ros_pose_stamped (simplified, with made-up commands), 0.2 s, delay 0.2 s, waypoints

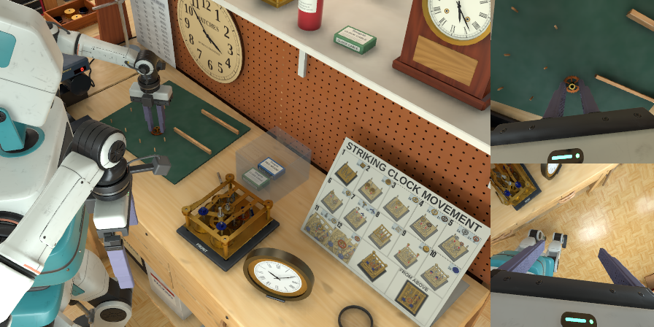R 301 -265 411, 0 0 -100, 0 -100 0, 128. L 288 528 27, 0 0 -100, 96 -29 0, 29. Base. Camera 465 -866 1199, 6 71 -70, 100 -10 -1
right_pose: {position: {x: 0.3014, y: -0.2648, z: 0.4114}, orientation: {x: -1.000, y: 0.000, z: 0.000, w: 0.001}}
right_gripper: {position: 0.1280}
left_pose: {position: {x: 0.2875, y: 0.5281, z: 0.0265}, orientation: {x: -0.804, y: -0.595, z: 0.001, w: 0.001}}
left_gripper: {position: 0.0294}
base: {forward: 0.0000, left: 0.0000, turn_left: 0.000}

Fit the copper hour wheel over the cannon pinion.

right_pose: {position: {x: 0.3008, y: -0.2648, z: 0.4115}, orientation: {x: -1.000, y: 0.000, z: 0.000, w: 0.001}}
left_pose: {position: {x: 0.2872, y: 0.5281, z: 0.0273}, orientation: {x: -0.805, y: -0.593, z: 0.000, w: 0.001}}
left_gripper: {position: 0.0064}
base: {forward: -0.0001, left: 0.0000, turn_left: 0.000}
